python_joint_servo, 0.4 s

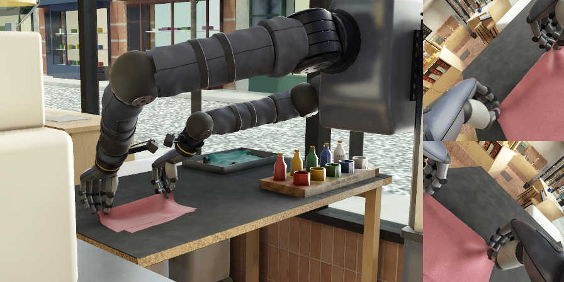R joints 61 -9 -88 60 26 -65 71, 577 158 35, 2 0 -100, 99 17 2, 0, tips 16 42 122, 21 56 124, 5 58 124, -13 54 121, -28 56 110. L joints 68 64 -99 91 50 -26 40, 572 354 34, 5 -1 -100, -98 21 -5, 0, tips 16 -41 122, 21 -55 124, 4 -56 124, -13 -52 122, -28 -54 109. Torso joints 789. Base. Camera -577 1108 430, 71 -69 -17, -70 -72 0
right.servo_j([1.072, -0.151, -1.542, 1.047, 0.458, -1.142, 1.243])
right.gripper.move(0.000)
right.move_thumb(0.016, 0.042, 0.122)
right.move_index(0.021, 0.056, 0.124)
right.move_middle(0.005, 0.058, 0.124)
right.move_ring(-0.013, 0.054, 0.121)
right.move_little(-0.028, 0.056, 0.110)
left.servo_j([1.187, 1.113, -1.731, 1.583, 0.880, -0.452, 0.702])
left.gripper.move(0.000)
left.move_thumb(0.016, -0.041, 0.122)
left.move_index(0.021, -0.055, 0.124)
left.move_middle(0.004, -0.056, 0.124)
left.move_ring(-0.013, -0.052, 0.122)
left.move_little(-0.028, -0.054, 0.109)
torso.move(0.789)
base.move(0.000, 0.000, 0.000)

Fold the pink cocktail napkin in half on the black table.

right.servo_j([1.069, -0.181, -1.533, 0.946, 0.465, -1.081, 1.206])
right.move_thumb(0.016, 0.044, 0.121)
right.move_index(0.021, 0.054, 0.123)
right.move_ring(-0.013, 0.055, 0.121)
right.move_little(-0.027, 0.056, 0.110)
left.servo_j([1.189, 1.064, -1.740, 1.503, 0.927, -0.427, 0.658])
left.move_thumb(0.016, -0.043, 0.121)
left.move_index(0.021, -0.052, 0.123)
left.move_ring(-0.013, -0.053, 0.122)
